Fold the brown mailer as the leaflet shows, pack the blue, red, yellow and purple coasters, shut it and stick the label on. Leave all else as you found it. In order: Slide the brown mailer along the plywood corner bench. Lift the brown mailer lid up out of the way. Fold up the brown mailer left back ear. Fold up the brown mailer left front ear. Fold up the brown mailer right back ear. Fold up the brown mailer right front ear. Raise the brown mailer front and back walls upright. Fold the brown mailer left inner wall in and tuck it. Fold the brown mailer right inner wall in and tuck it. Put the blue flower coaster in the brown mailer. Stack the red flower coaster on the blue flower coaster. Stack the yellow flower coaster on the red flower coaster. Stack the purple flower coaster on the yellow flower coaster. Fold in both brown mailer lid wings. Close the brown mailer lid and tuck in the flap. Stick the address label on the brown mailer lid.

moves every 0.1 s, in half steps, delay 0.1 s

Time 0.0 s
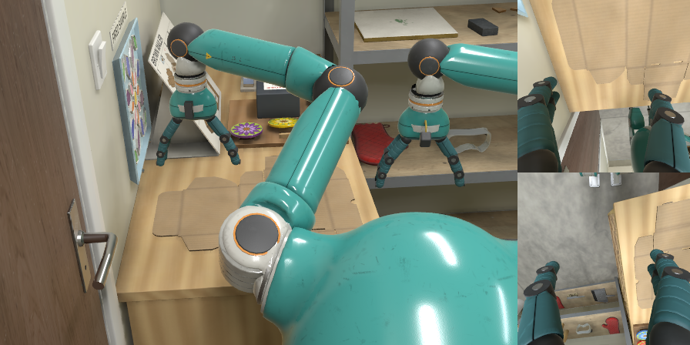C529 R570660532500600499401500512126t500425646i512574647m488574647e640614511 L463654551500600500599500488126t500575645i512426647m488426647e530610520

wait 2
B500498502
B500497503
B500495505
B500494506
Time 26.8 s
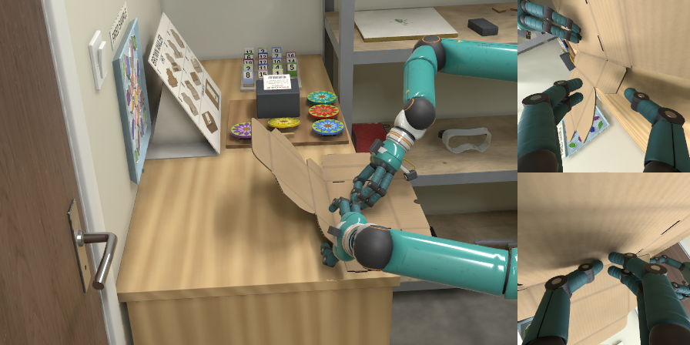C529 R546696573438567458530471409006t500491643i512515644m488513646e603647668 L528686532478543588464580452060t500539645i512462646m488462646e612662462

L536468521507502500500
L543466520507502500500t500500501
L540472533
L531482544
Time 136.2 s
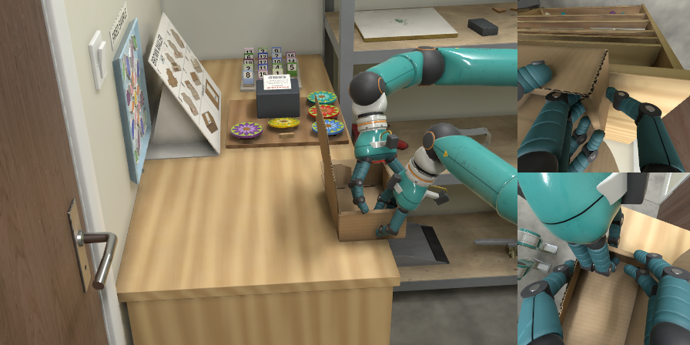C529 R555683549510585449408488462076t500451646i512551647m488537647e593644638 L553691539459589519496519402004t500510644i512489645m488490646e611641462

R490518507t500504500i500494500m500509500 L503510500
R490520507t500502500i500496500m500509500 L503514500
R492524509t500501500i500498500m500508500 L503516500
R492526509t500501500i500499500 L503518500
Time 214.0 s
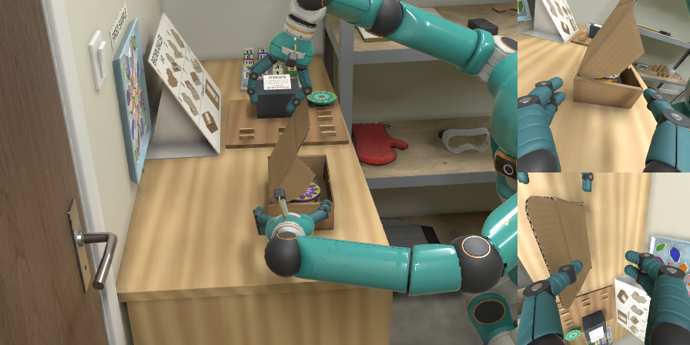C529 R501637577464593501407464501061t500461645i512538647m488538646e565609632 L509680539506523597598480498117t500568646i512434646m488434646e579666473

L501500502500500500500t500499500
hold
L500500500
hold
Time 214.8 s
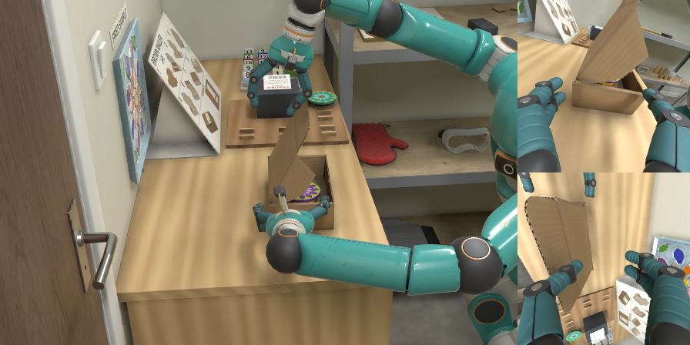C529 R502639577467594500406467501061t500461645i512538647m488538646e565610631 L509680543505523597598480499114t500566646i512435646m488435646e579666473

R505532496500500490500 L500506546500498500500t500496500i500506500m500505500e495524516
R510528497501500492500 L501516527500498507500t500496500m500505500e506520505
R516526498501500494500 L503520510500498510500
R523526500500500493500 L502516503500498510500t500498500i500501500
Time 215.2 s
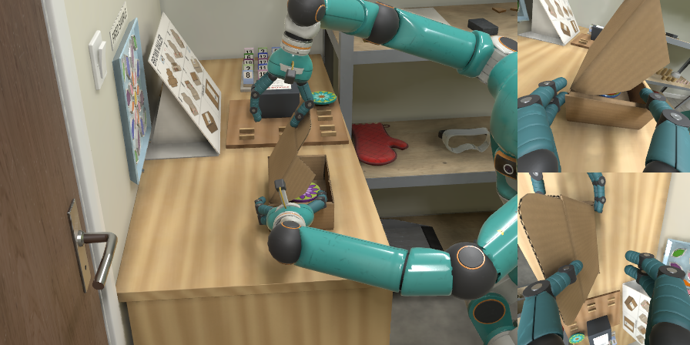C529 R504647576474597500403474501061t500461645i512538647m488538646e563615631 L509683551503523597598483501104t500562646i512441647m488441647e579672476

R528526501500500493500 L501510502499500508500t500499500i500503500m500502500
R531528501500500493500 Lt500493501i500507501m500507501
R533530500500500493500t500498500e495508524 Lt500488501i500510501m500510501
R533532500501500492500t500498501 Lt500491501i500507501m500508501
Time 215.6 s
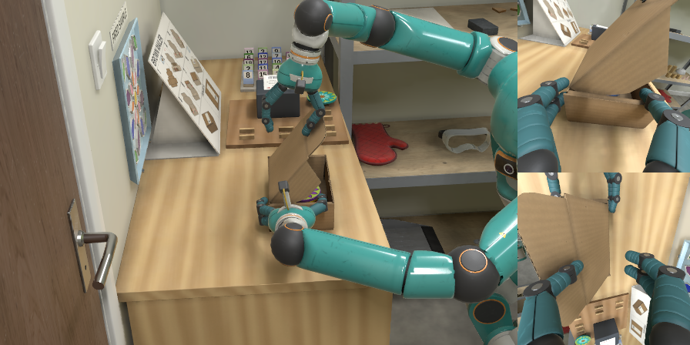C529 R510652576479598500402479501060t500462645i512538647m488538646e562617635 L509683551503524597599486501100t500561646i512445647m488442647e579673476

R531532501500500490500t500495501i500502500m500502500 Lt500494501i500504500
R528528501499500483500 Lt500497500i500502500m500505500
R523526500501500479500t500493500i500503500m500503500 Lt500498500i500501500m500504500
R519534498501498479500t500489500 L500508497t500498500i500500499m500503500
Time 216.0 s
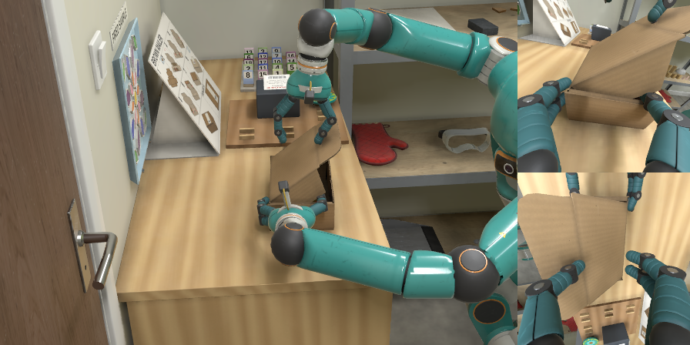C529 R517658576490600500400490501057t500465645i512540647m488540646e561620637 L509683552503524597599486501099t500561645i512447647m488443647e579673476

R514542499501498484500t500488501i500501500m500500501 Lt500498501i500499500m500502500
R510550500t500484502i500499500m500499500 Lt500498501
R504558499503500510500t500495503i500495500m500495500 Li500499500
R497564500503500530500t500495504m500495500 Lt500498500m500502500
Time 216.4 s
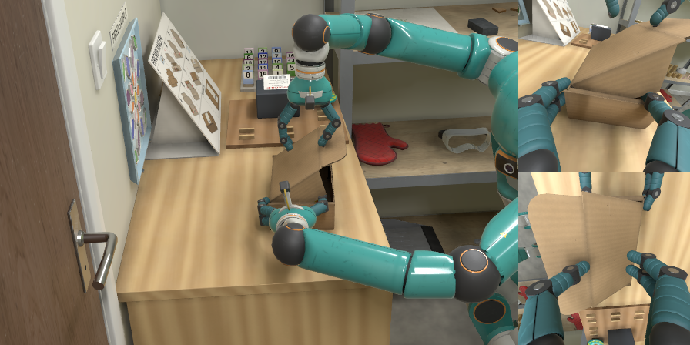C529 R520662576495600499400495501051t500472642i512540647m488540647e560623638 L510684552503524597599486501103t500564645i512445647m488442646e579673476

R496492501498500494500t500489504i500497500m500497500 L494502499
Rt500482505 L494502499t500494501i500498500m500499501
R501484494t500484503 Lt500494501
Rt500489501
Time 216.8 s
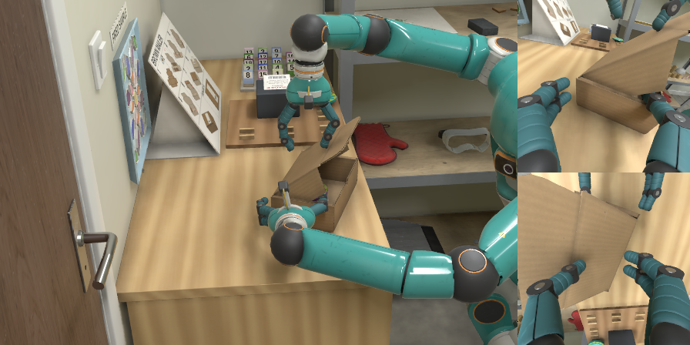C529 R519661576498600498400498501056t500464646i512537647m488537647e560623637 L509683551503524597599486501104t500564645i512443647m488442647e579673476

hold
Lt500496501i500499500
R502502499t500493500 L500504497
R505502496501498502500 L505504496500498500500t500495501i500499500m500500499 B502501498
R511502492501496502500 L511504492500496500500t500494501 B505502494
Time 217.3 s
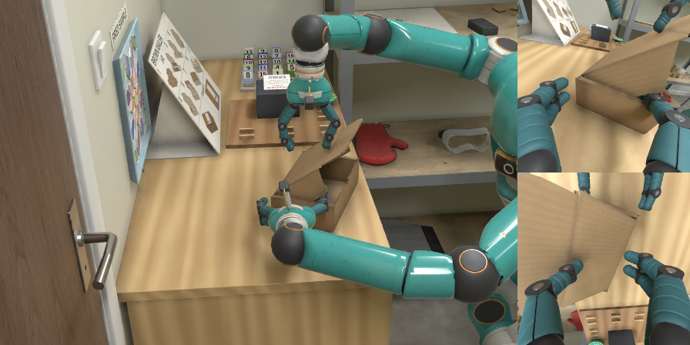C529 R519661576497600498400497501059t500461646i512537647m488537647e560623638 L509683551503524597599486501104t500563645i512442647m488442647e579673475

R515502486502496499500 L516504485501496502500 B507504490
R521502484502494499500t500495500 L522504483501496502500t500495501m500499500 B509505488
R524502482500494500500t500496500 L527504479500494500500t500494501 B511506486
R527502479500494500500 L530504477500492500500 B513506485
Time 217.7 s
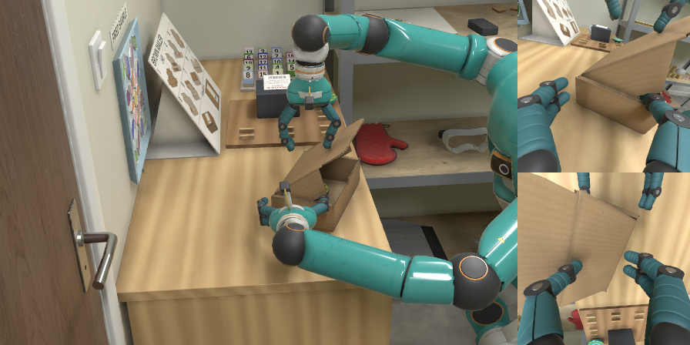C529 R520661576497600499400497501059t500460646i512537647m488537647e558623638 L510683551503524597599486501103t500561645i512442647m488441646e578674469

R527504479500492500500t500496500 L530504477500492500500 B513506484
R525504481500492500500t500497500 L527504477500494500500t500494501 B512506485
R522502483500494500500t500498500 L527504479500494503500 B510506486
R519502485t500499500 L521504481 B509505488
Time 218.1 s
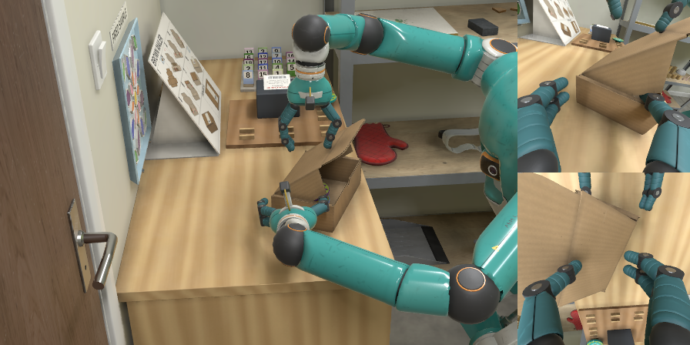C529 R519661576498600499400498500060t500459645i512537647m488537647e555623639 L510683551502524597599486501102t500561645i512442647m488441646e575674462

R514502489501496502500 L516504485500498500500 B507504491
R507502492t500499500 L508506491500498500500 B504502495
Rt500500501
R502502499t500501500
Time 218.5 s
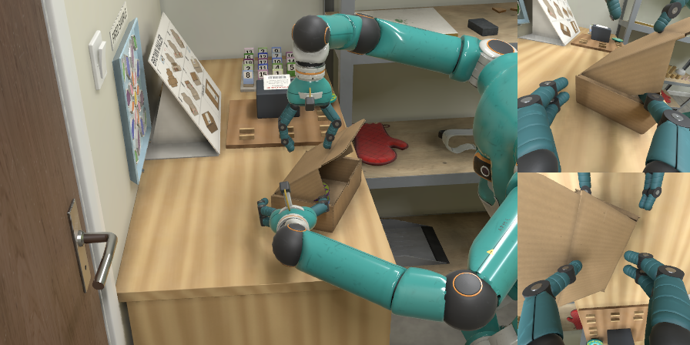C529 R519661576497600499400497500060t500460645i512537647m488537647e554623640 L510683551502524597599486501101t500560646i512442647m488441647e574673460

R500502500 L498504497
hold
Lt500496500
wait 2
R502494493501524502500e506478495 L495500504497508500500t500500501i500497500m500497500
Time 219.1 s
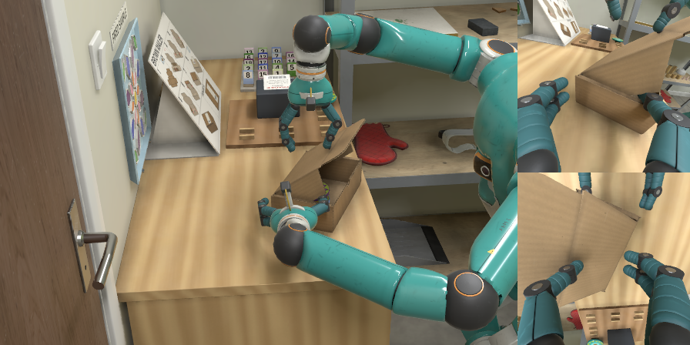C529 R520661576497600499400497500058t500462645i512537647m488537647e554623640 L510683551502524597599486501100t500559645i512442647m488441647e574673460

R505486486501546502500t500502500i500498500m500498500 L493498508494516499500t500502501i500496500m500496500
R505482484502548503500t500501500i500499500m500499500e509472483 L492498509494520499500t500505501i500494500m500495500
R505484481502540503500m500499500e509476478 L494500509496520498500i500497500m500497500
R505482474501526504500t500499500i500501500m500501500 L497500510499520498500t500502500m500499500
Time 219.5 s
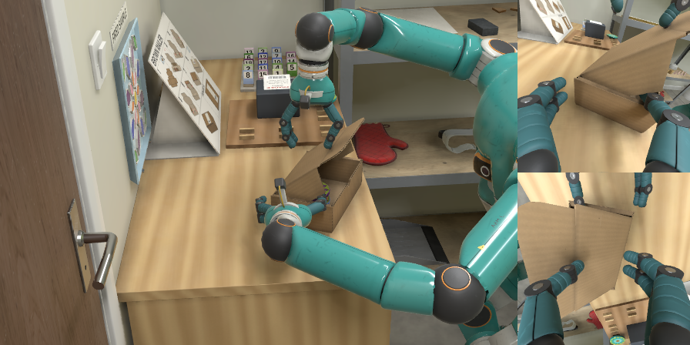C529 R520658573496600502405495529056t500463645i512536647m488536647e556616636 L509683553514527595598485490109t500563646i512437647m488437647e567672466

R505482466501514504500 L500500510500520500500i500501500m500501500
R507484462 L503500510502520499500
R508486464500502503500 L504502509503520500500t500496499i500503500m500504500
R510492470500500503500 L504506509504516502500t500496500i500502500m500502500
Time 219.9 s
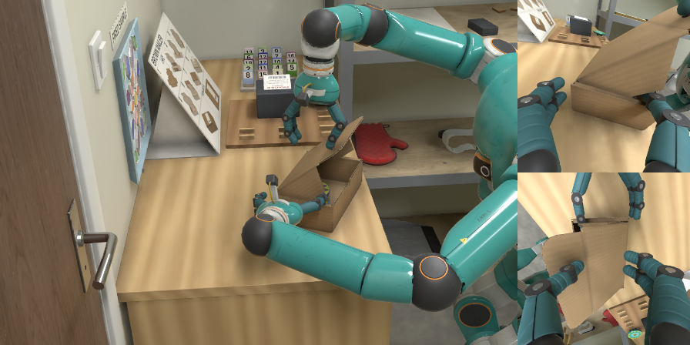C529 R522654566493600503408493539056t500463645i512537647m488536647e558614628 L509683555528526592595484475110t500564646i512437647m488437647e561673474

R512498476t500498501 L506508505504512505500t500489501i500507501m500508501
R509502486501500502500 L504508502504508505500t500481502i500514502m500514502
Rt500497501 Lt500481501i500514502m500514502
Lt500489500i500506500m500509501
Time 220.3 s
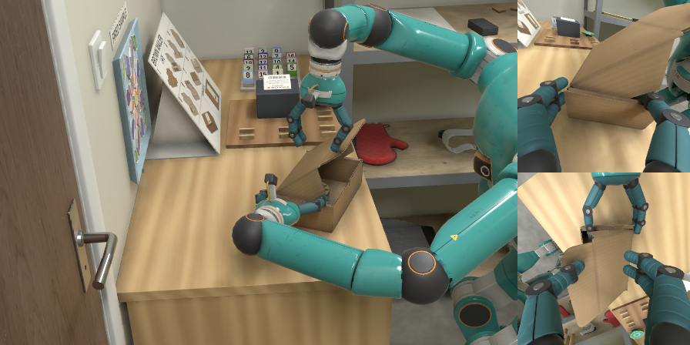C529 R524653561492600503408491539056t500464645i512537647m488536647e558613625 L511683556535524590593486467097t500557646i512445648m488442647e559674477

Rt500496500 Lt500492500i500502500m500507501
Lt500495501i500501500m500505501
R500502500t500496500 Lt500498501i500498500m500502501
R506510495t500496500 Lt500499500i500497499m500501500
R511520492t500493500i500503500m500503500 Lt500499500i500496499m500501500
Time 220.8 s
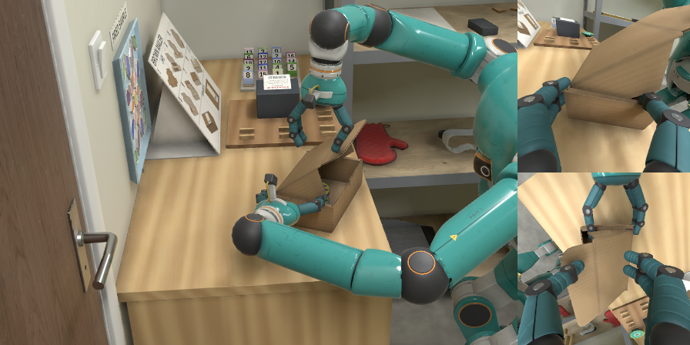C529 R523653562492600503408491539056t500463645i512537647m488536647e558614625 L511683556535524591594486467098t500558646i512445648m488441647e559674477

R511526492t500492500 Lt500497500i500499499m500502500
R508530494499502496500t500490501i500503500m500504500 Lt500497500
R502534496497502492500t500487501i500504500m500504500 Lt500498500
R498536497497500492500t500486501i500503500 Lm500501500
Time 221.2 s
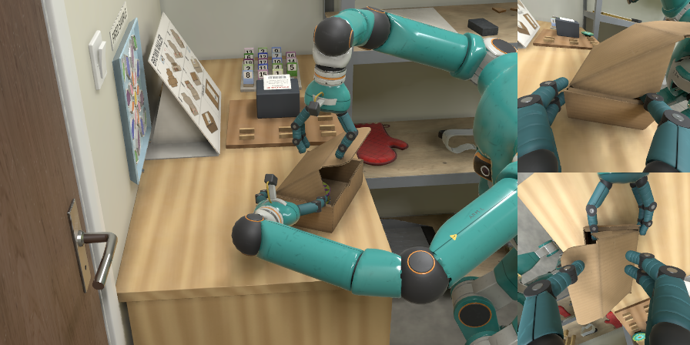C529 R526658560494600503408493539059t500463645i512539647m488539647e557617626 L511683556535524590593486467101t500560645i512443647m488441647e559674477

R497526500499500496500t500486500 Li500499500
hold
hold
Rt500499500
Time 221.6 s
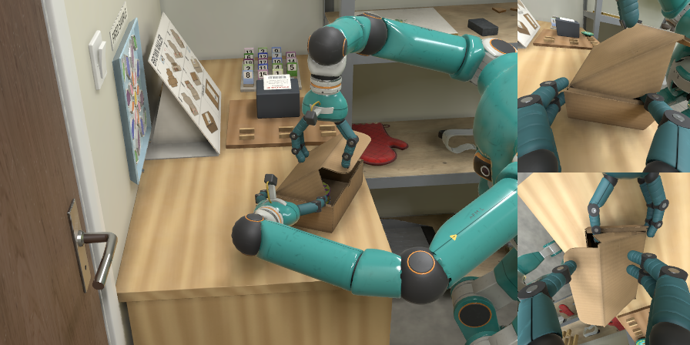C529 R526662560497600501408497539075t500450645i512542647m488542647e556619626 L511683556535524590593486467101t500560645i512442647m488441647e559674477

R497508500t500502501i500499500m500499500
R494520502t500506501
R490534503502502506500t500511500i500495500m500495500
R488540504510502523500t500514500e500496507
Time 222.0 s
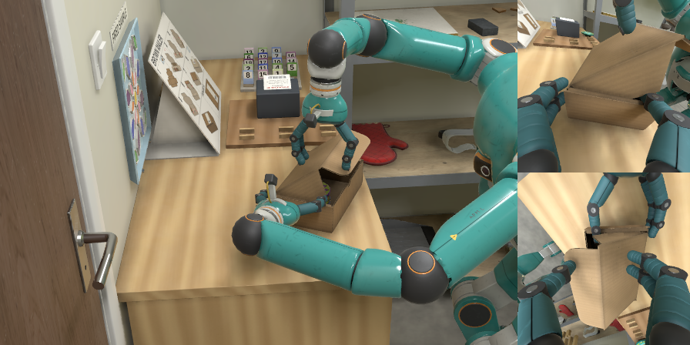C529 R525665560496600501408496540072t500452645i512540647m488541647e555620627 L511683556535524590593486467101t500559645i512442647m488441647e559674477

R488536504515500536500t500513500i500495500m500495500e504484502 Lt500499500
R491520502512500529500t500499500i500495500m500495500e503492500
R494510502i500495500m500495500
Rt500503500i500499500m500499500
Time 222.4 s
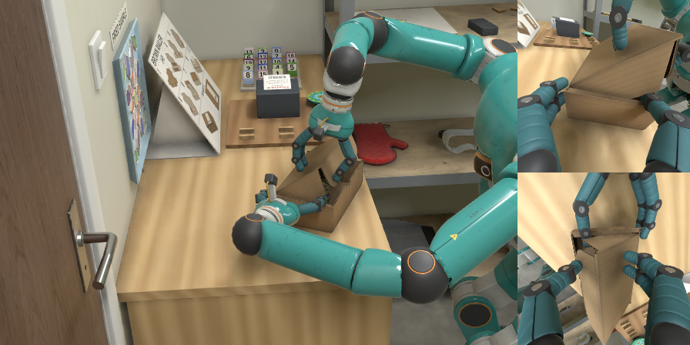C529 R524669561479597509411477538061t500456645i512535647m488535647e556619627 L511683556535524590593486467101t500559645i512442647m488441647e559674477

Rt500511499i500497499m500497499
hold
hold
Rt500506500
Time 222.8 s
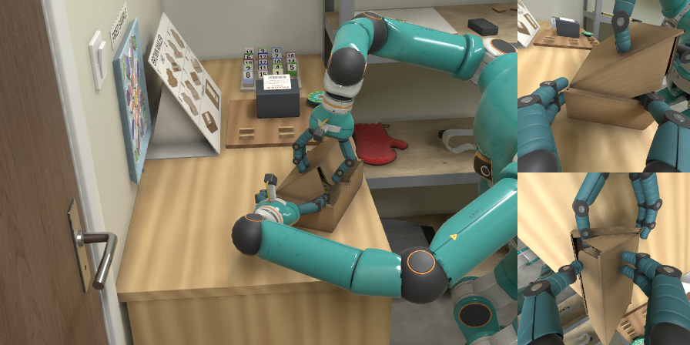C529 R524669561479597509411477539053t500462645i512532646m488532646e556619627 L511683556535524590593486467101t500559645i512442647m488441647e559674477

hold
hold
hold
R491502502 L495504494497510492500m500501500
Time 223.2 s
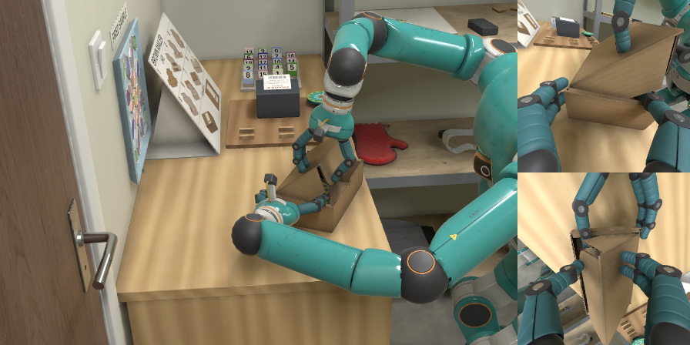C529 R524669561479597509411477539052t500463645i512532646m488532646e556619627 L511683556535524590593486467101t500559645i512442647m488441647e559674477

R490500503501502502500 L489498488495520484500t500500501i500499500
R489500506t500506499i500497500m500497500 L484496482498526484500t500501500m500501500
R491500504 L485496481502528489500t500502500m500501500
R492502503501500502500 L492496489501518494500t500501500i500499500
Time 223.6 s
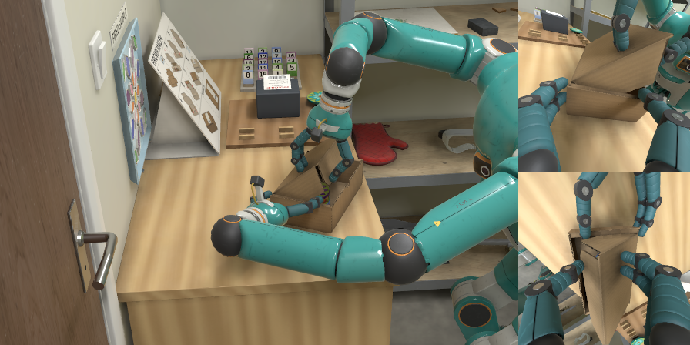C529 R523669561479597509411477539049t500464645i512531646m488531646e556619627 L508683552553520582584476452102t500560645i512441647m488439646e551669491

R495502504
Rt500505500
Rt500507500i500498500m500498500
R497504502501500502500 Lm500503501
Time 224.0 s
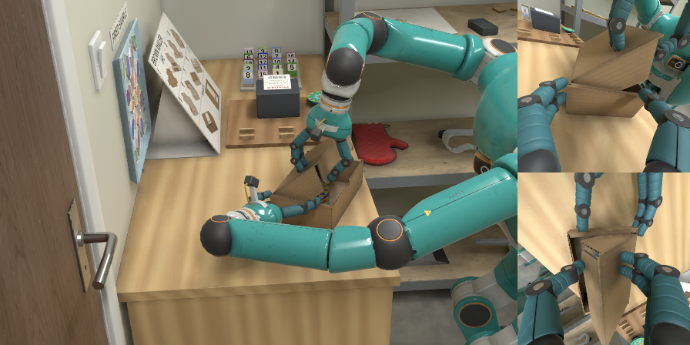C529 R522669561478597510411476539048t500465645i512530646m488530646e556619627 L508682552555520581583475449104t500561645i512441647m488438646e549668493

R502510499504502512500 Lm500504501
R508520497507502520500t500505499i500498500m500498500
R511526494509502518500 Lm500504501
R511526494507502512500i500497500m500497500 Lm500505501
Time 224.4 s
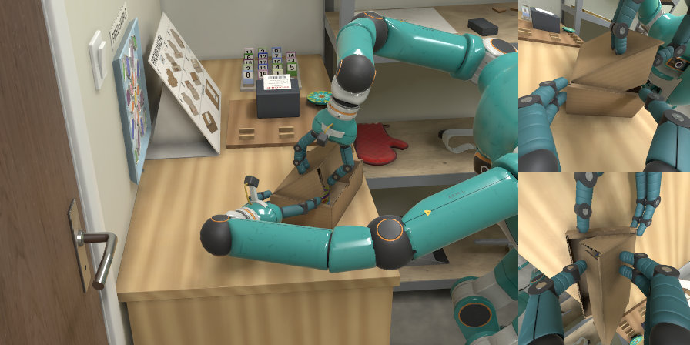C529 R524672561468594514414465538046t500467645i512530646m488530646e556618626 L508682552555520581583475450103t500561645i512441647m488439646e549668493

R511524494501500502500
R509522496498500494500i500497500
R506516498
R502510499 Lm500505501
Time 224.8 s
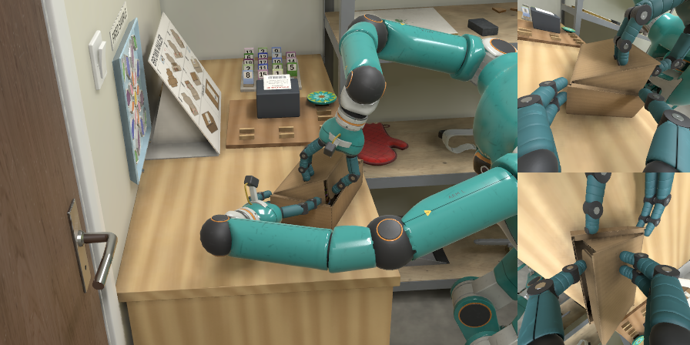C529 R526675560468594514415465538047t500466645i512531646m488531646e556619625 L508682552555520581583475450103t500561645i512441647m488439647e549668493

Lm500505500
Lm500506500
R500508500498500494500t500503500i500497500m500497500
R506512498488500474500t500501500i500499500m500499500
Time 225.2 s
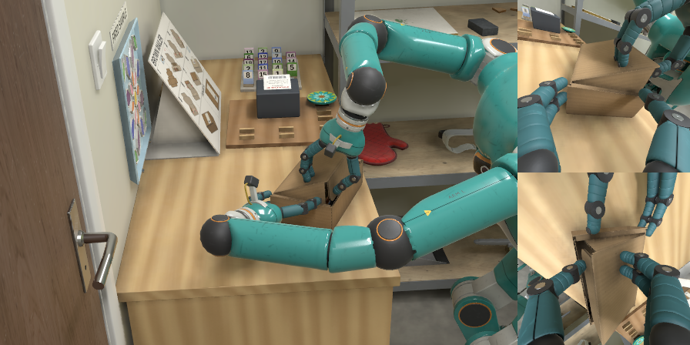C529 R526675559469594514414466538048t500466645i512531646m488531646e556620625 L508682552555520581583475450103t500561645i512441647m488440646e549668493

R509518496478500451500t500499500i500501500m500501500 Lm500506501
R509522496475500441500t500498500i500502500m500502500
R508518497476500443500t500496500i500504500m500503500e490544510 Lm500503501
R506512498484500462500t500495500i500504500m500503500
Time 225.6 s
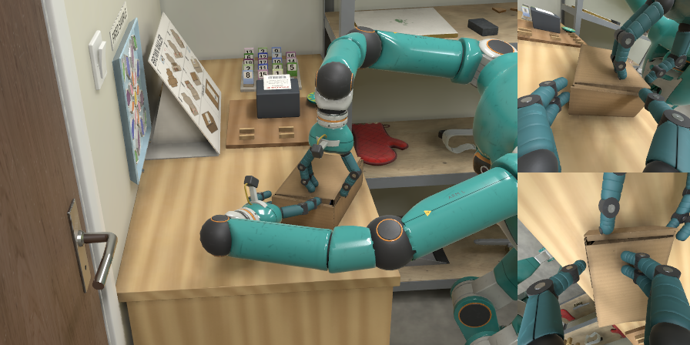C529 R529679558506600498409507541052t500464645i512533646m488534646e553629628 L508682552555520581583475450101t500561645i512441647m488443647e549668493

Rt500496500i500506500m500505500 Lm500501501
Rt500497500m500505500
Rm500505500 Lm500500501
R498500501t500501500i500501500m500502500 L499496498500504503500t500499500m500500499
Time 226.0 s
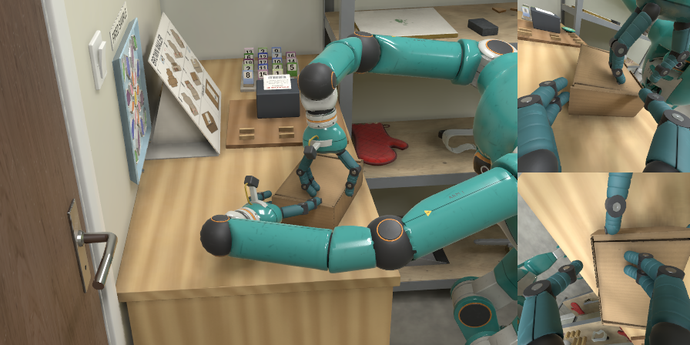C529 R530679558512599495410513541060t500460645i512537646m488538646e553630629 L508682552555520581583475450102t500561646i512441647m488442647e549668493

R502478509m500501501 L495478496501514522500i500501500m500500499
R506450521500498500500t500504500i500496501m500497501 L492460496503524543500t500495500i500504500m500498499
R509436541498494501500t500505500i500495500m500495500 L498454491503528553500i500503500m500501500e484440509
R506438558497486502500t500502500i500499500m500499500 L505460486501528554500t500490501i500507501m500506501e493442488
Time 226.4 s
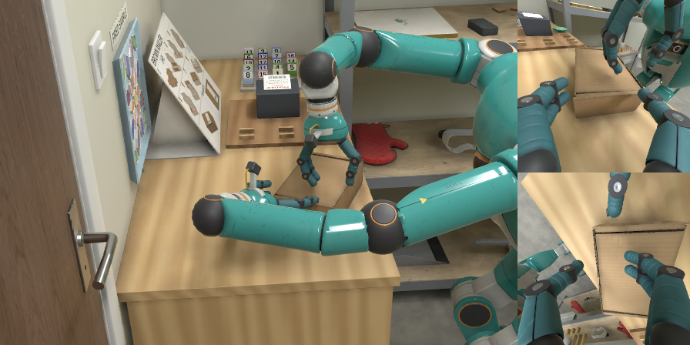C529 R531670563512599494409513539055t500463645i512535647m488537647e554626633 L507676551560534573578498437097t500557646i512443647m488442647e546659497

R497454578496474505500t500506499i500496499m500496499 L506466485503528553500t500497500i500504500m500505500
R489468591498462507500t500495500i500505500m500503500 L508468487503528553500t500495500i500504500m500508500
R482480599496454508500t500495500 L507470492503530553500t500496499i500503499m500504499
R479484601494452509500i500505500m500503500e517492585 L504472499502532552500i500507500m500507500
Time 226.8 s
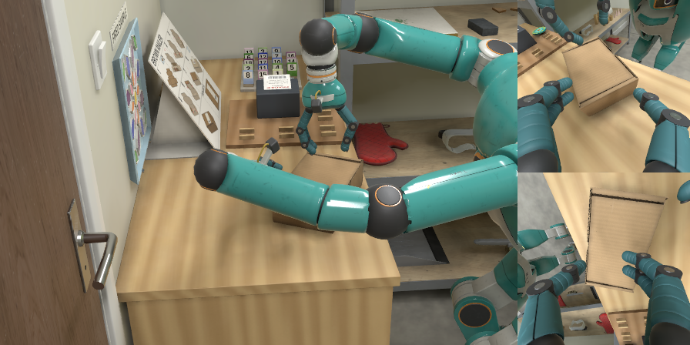C529 R529662582508599494401509513057t500463645i512536646m488537646e555624650 L509669548555557561557528422085t500551646i512448647m488450647e547651492

R476486604494450509500t500493500i500507500m500506500e524492587 L501474512502532549500t500493500i500504500e502458493
R478484603494450509500t500496500i500504500m500504500e526500581 L501478522502534549500t500492500i500508500m500505500e500456497
R478484603494450509500t500492500i500508500m500509500e527506575 L499480528502536549500t500492500i500504500m500505500
R478486603494450509500t500497500i500503500m500504500e536492573 L499484531504536548500t500494500i500508500m500508500
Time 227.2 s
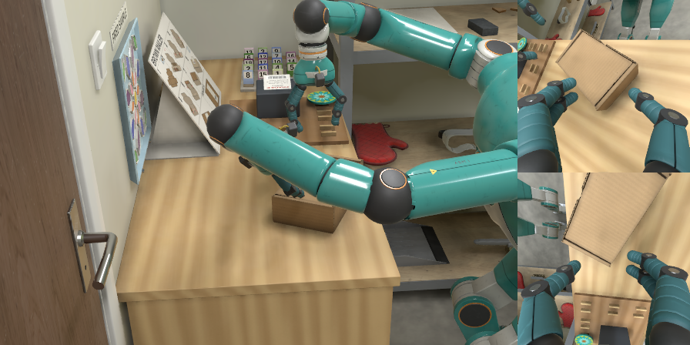C529 R524659604504600491403501475069t500456645i512542646m488542646e561624669 L509664551544576548521544413070t500543645i512456647m488455647e547643492

R478486603494448509500t500491500i500509500m500509500e541488570 L499482531504536548500i500505500m500505500
R478484603494448509500t500497500i500504500m500503500 L499482531502536549500t500496500i500508500m500508500
R476486604494450509500t500490500i500510500m500510500 L499482531502536549500t500496500i500510500m500505500
R478486597496454508500 L499482528501534544500t500495500i500505500m500505500
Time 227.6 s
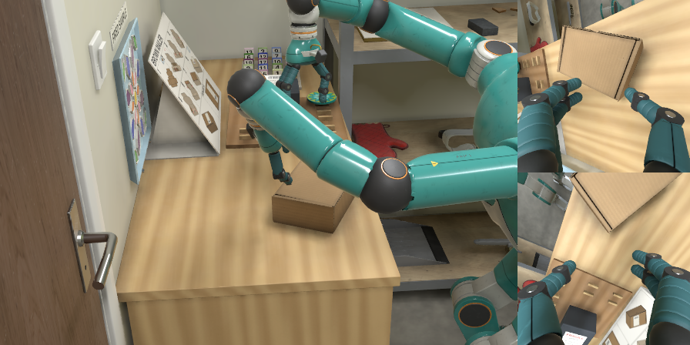C529 R520656624501599487417494444081t500450645i512549647m488549647e568623680 L508661557528587541484546413060t500538645i512462647m488462647e546640493

R488492560499470506500 L499488516501520527500t500495500i500505500m500505500
Ri500503500 L501496504502506509500t500496500i500503500m500505500
L499502498t500495499i500506499
R499500498500500500500 L499502498500500500500t500498500i500502500
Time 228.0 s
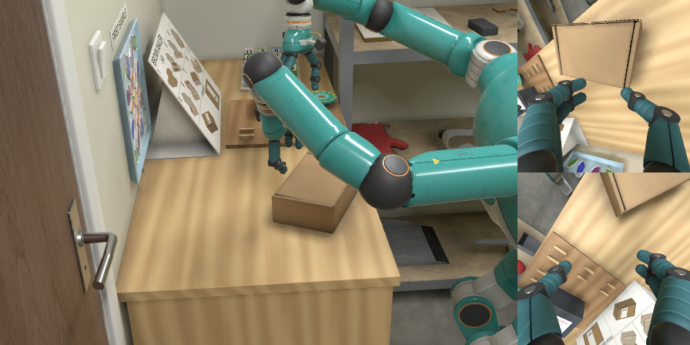C529 R518654635500599486429490430095t500444645i512555647m488555647e572624686 L508659560518591538465542416047t500533645i512469647m488468647e547638493

R500500500 Lt500496499i500503499m500503499
Lt500501501i500499500m500501500 B500500501
B503500511
B507499528
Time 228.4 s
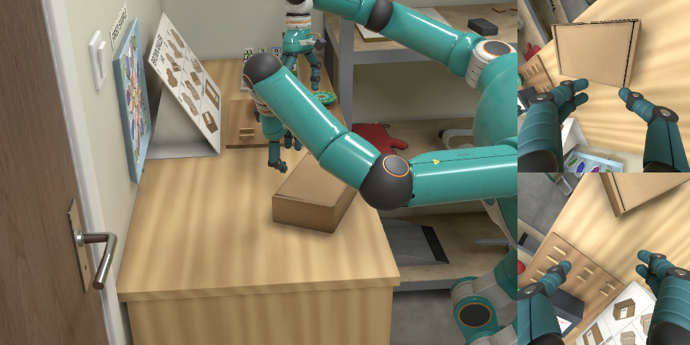C529 R517654633500599486430490430095t500443645i512556647m488556647e570624685 L508659559517591538466542416045t500532646i512470646m488469646e547638492

B511499544
B512500551
B511500546
B508499532
